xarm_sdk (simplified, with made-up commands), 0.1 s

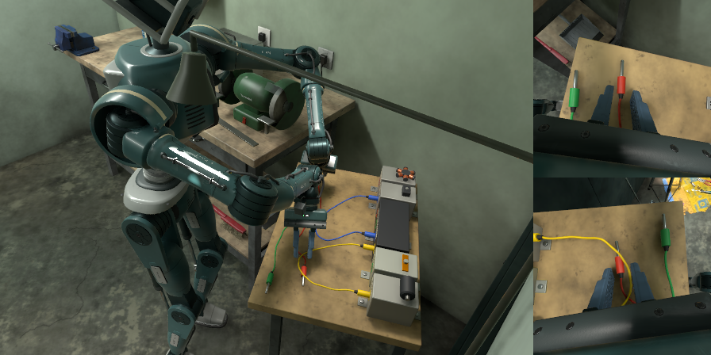R 446 -149 57, 11 -56 -82, -98 -18 0, 26. L 436 229 52, 3 56 -83, 100 -4 0, 26. Base. Camera 509 -882 897, -18 76 -62, 97 25 3
right.set_servo_cartesian([445.5, -149.0, 56.8, -179.8, -34.8, -79.5])
right.set_gripper_position(202)
left.set_servo_cartesian([436.2, 228.7, 51.5, 179.7, -34.4, 87.8])
left.set_gripper_position(201)
base.move(0.0, 0.0, 0.0)

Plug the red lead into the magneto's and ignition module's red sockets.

right.set_servo_cartesian([444.3, -148.8, 52.1, -179.9, -35.0, -80.1])
left.set_servo_cartesian([436.4, 228.5, 51.7, 179.6, -34.4, 87.7])
